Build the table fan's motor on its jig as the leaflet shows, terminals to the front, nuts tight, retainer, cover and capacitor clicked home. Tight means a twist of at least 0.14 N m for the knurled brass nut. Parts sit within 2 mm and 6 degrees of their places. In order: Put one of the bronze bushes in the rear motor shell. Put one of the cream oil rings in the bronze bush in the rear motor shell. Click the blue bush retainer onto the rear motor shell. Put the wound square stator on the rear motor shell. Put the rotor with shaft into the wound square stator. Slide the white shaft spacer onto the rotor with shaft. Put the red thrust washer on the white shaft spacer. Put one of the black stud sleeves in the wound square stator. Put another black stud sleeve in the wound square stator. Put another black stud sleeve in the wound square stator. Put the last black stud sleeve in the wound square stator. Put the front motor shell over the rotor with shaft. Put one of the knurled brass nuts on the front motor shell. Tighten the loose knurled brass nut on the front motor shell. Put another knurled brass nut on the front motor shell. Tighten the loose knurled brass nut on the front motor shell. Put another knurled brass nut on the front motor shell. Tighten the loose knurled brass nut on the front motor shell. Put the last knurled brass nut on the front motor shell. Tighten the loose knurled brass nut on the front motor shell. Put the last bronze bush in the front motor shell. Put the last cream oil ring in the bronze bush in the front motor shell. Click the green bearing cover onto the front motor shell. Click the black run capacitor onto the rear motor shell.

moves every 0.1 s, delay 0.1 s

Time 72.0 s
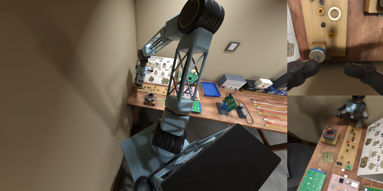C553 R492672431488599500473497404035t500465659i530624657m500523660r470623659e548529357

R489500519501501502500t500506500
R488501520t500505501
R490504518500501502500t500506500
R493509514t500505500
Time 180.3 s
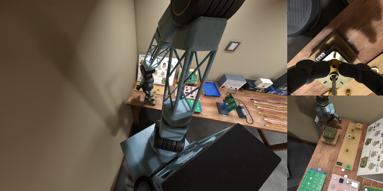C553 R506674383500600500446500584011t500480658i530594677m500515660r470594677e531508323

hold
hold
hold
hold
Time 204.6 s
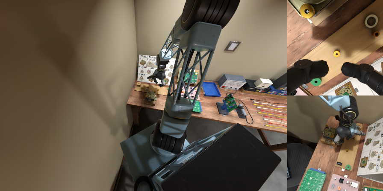C553 R536678419499600499438500579019t500478658i530624657m500520661r470625657e546521346

R505542505
R500535501
R499525500
R500512499
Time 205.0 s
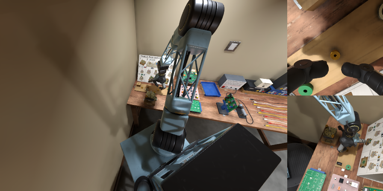C553 R540695423500600499436500576019t500478658i530624657m500520661r470625657e549530359

R500503499
hold
hold
R499506500
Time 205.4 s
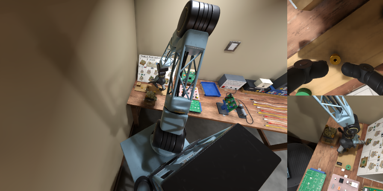C553 R540698423500600500436500577019t500478658i530624657m500520661r470625657e548532361

R499511500
R499513500
R500510500
R500505500500499500500
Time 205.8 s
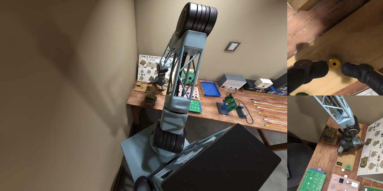C553 R539702423500600500436500577019t500478658i530624657m500520661r470625657e548534363

hold
hold
hold
Rt500504500m500496500
Rt500505500m500494500
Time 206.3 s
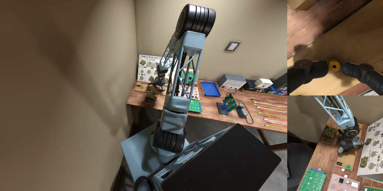C553 R539703423500600500435500576019t500478658i530624657m500520661r470625657e548535364

Rt500505500
Rt500504500m500494500
Rt500501499i500499501m500496498r500499501
Rt500502497i500494505m500494496r500495504
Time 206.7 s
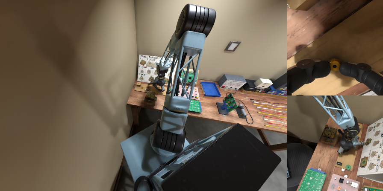C553 R539703423500600500435500576012t500481659i530624657m500516662r470625657e548535364

R500493497500502500500i500493506r500493506
R501478492500504500500t500504497i500492506m500494497r500493506
R501470486500511500500t500505498i500492506m500494497r500492506
R502476480500522500500i500492506m500493497r500492506
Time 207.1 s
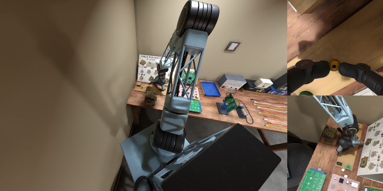C553 R540697421500600500439500579012t500480658i530616664m500515660r470618663e548532361

R501484475500529500500i500492505r500492506
R500485471500532500500i500492505r500492505
R498483469499532500500i500492505r500492505
R496483470499532501500t500505497i500492505r500494504
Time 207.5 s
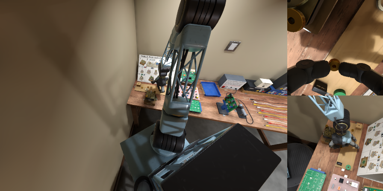C553 R540690410500600501477499597012t500480659i530607670m500515661r470608670e542523351

R493483471499532500500i500492504r500493504
R490483471500532500500
R487483472500531500500i500496502r500498501
R485483472499531500500i500496502r500498501
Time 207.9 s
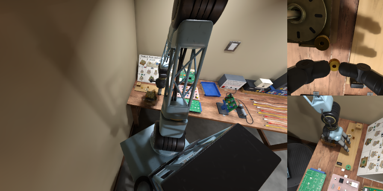C553 R537683397500600501524499597012t500480658i530598675m500515661r470601674e534515339

R483483473499532500500
R479484474499532500500
R479485475499531500500
R480486478499530500500
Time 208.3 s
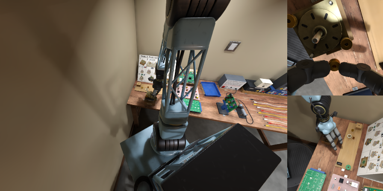C553 R529676386500600500565500576012t500480658i530595676m500515661r470600675e526509326

R483493483500523500500
R488504489500513500500
R494509495500505500500
R498506498499502501500
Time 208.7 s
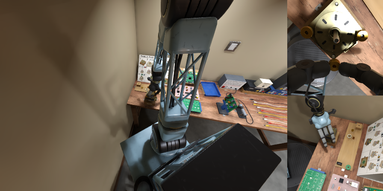C553 R523674380500600500584499555012t500480658i530595676m500515661r470599675e522507318

hold
R500500500
R500500500500499500500
R500501500
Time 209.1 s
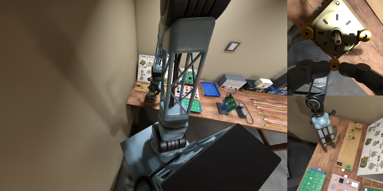C553 R522675379500600500584500554012t500480658i530595676m500516661r470599675e522507319

R500502500
R500503501
R500504500
R500505500
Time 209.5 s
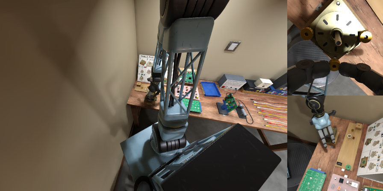C553 R522676380500600500584500554012t500480658i530595676m500516661r470599675e522507320

R500506500
R500499500
hold
hold
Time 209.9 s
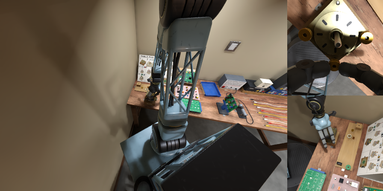C553 R523677380500600500584500554012t500480658i530595676m500515661r470599675e522508322

hold
hold
hold
hold
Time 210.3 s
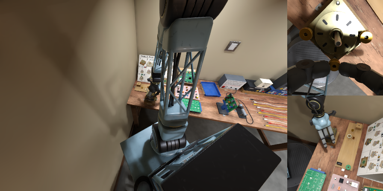C553 R522677380500600500584500554012t500480658i530595676m500515661r470599675e522508321

hold
R500501500
R500503500
R500505500
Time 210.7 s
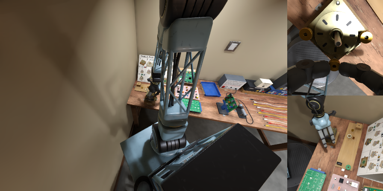C553 R522677380500600500584500554012t500480658i530595676m500516661r470599675e522508321

R500506500
R500505500
R500503500
R500500500
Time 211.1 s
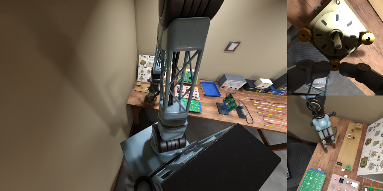C553 R523679380500600500584500554012t500481658i530595676m500516661r470599675e522509324

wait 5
Rt500503498m500496498r500499500
Rt500501500m500499500r500499500
Rt500499500m500501500r500501500
Rr500501500
Rt500498500m500502500
Rt500498500m500502500
Rt500498500i500507497m500503500r500506497
Ri500517491r500513492
Ri500517490r500517488
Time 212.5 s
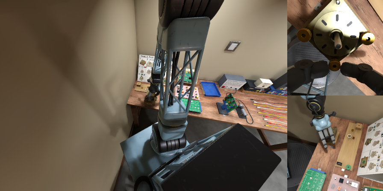C553 R523679380500600500584500554017t500478658i530598675m500519661r470603673e522509324

Ri500515490r500514490
R498500502i500512491m500500499r500511491
R493501508i500512491r500508493
R491502509r500506495
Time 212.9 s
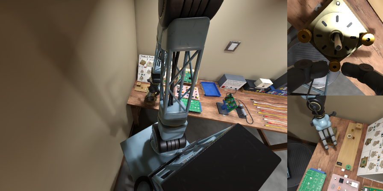C553 R522679380500600500584500554018t500478658i530617663m500519660r470619661e521509324

R493503501i500505496
R499503491i500502498
R504501485
R506501482
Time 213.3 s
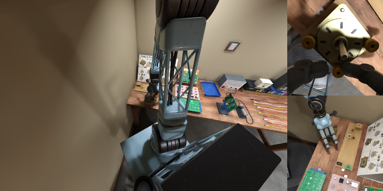C553 R520680380500600500584500554021t500478658i530624658m500522661r470625657e520509325

R504501480i500503497m500496499
R505501483m500494499
R510500495m500492498
R513500507m500494498
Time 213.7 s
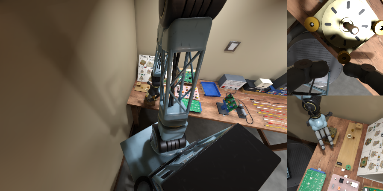C553 R523680374500600500584500554020t500478658i530622660m500521661r470625657e522508322

R508500514t500501500m500499500
R500500516500500499500m500501500
R495500516
R494500518
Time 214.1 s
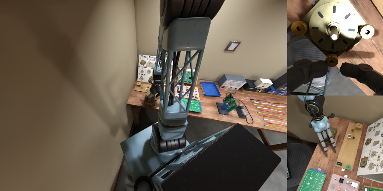C553 R525680379500600500584500554019t500476659i530622659m500518660r470625657e522509324

R497501520m500501500
R496501517t500505498
R491501506t500507497
R487501493t500505498
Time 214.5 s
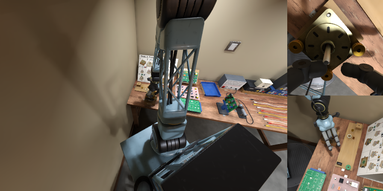C553 R522680385500600500584500554019t500477658i530622659m500519660r470625657e520510328

R491499485t500501500
R499500484
R505500484
R507500482t500499500
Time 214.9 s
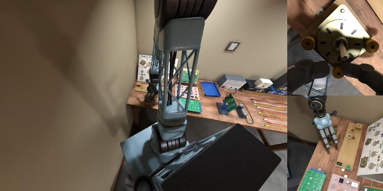C553 R520680380500600500584499554019t500479658i530622659m500522660r470625657e519509325

R505500479m500496499
R505501483m500494499
R510501496m500493498
R513500508
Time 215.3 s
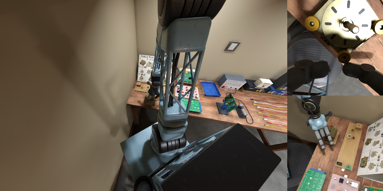C553 R522680374500600500584500554018t500479657i530622659m500520661r470625657e521508321

R508500514m500499500
R500500515m500501500
R495500516
R495500519t500501500
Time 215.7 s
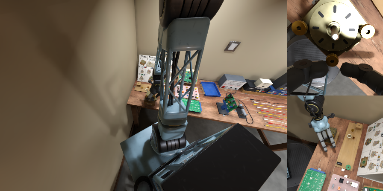C553 R525680379500600500584500554019t500476658i530622659m500519660r470625657e522509324

R496501521
R496501517t500505499
R491502506t500506498
R488501492
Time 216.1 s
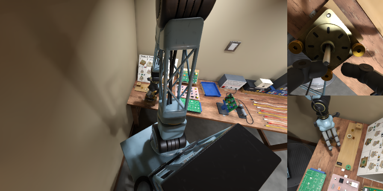C553 R522680385500600500584500554019t500477658i530622659m500519660r470625657e520510327

R491499485t500501500
R499499484
R505500485t500499500
R507500482
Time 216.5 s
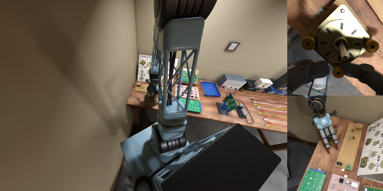C553 R520680380500600500584499554020t500479658i530622659m500522661r470625657e519509325

R505501479m500496499
R505501483m500494499
R510501496m500493498
R513500507m500495498
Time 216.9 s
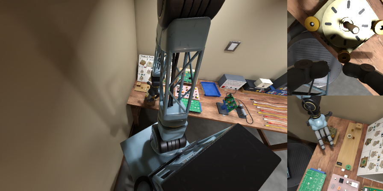C553 R523680374500600500584500554019t500478657i530622659m500520661r470625657e521508321

R508500513m500499500
R501500513m500501500
R499500508
Rt500501500
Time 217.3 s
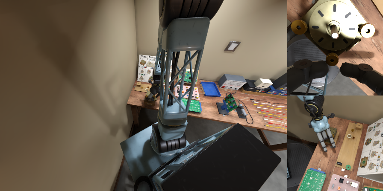C553 R525680378500600500584500554018t500477658i530622659m500518660r470625657e522509324

hold
hold
R497501508t500504499
R495500515
R495501520
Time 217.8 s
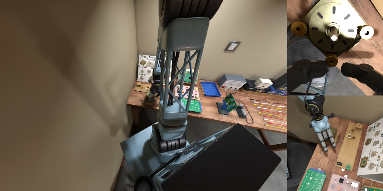C553 R525680379500600500584500554020t500476658i530622659m500519660r470625657e521509325

R497501520t500506499
R493501510
R488501496
R490500487t500500499
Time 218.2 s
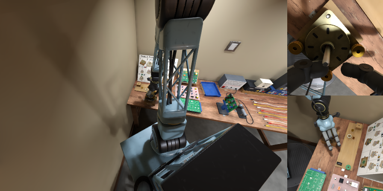C553 R522680385500600500584500554017t500479658i530622659m500519660r470625657e519510327

R498500485t500498500
R504500484
R505499483
R505500480
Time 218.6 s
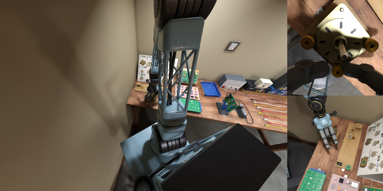C553 R520680380500600500584499554020t500479658i530622659m500522661r470625657e519509324

R504501481m500495499
R508501491m500493498
R513500504m500494498
R511501513m500499499
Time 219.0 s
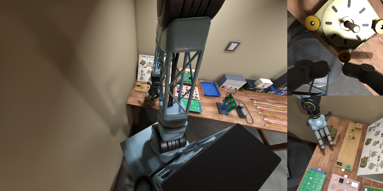C553 R523680374500600500584499554018t500478658i530622659m500520660r470625657e521508321

R503501516m500501500
R496500516
R494499518
R495500520t500503499e500504511
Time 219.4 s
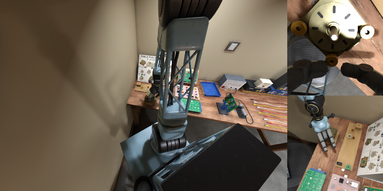C553 R525680379500600500584500554020t500476659i530622659m500519660r470625657e521509325

R496501520
R493501509t500506498
R487501496t500506498
R489499487t500502499
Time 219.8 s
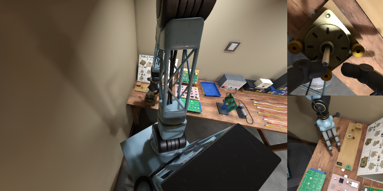C553 R522680385500600500584500554019t500477658i530622659m500519660r470625657e520510328

R497500485
R504500484t500499500
R506500483
R505501480
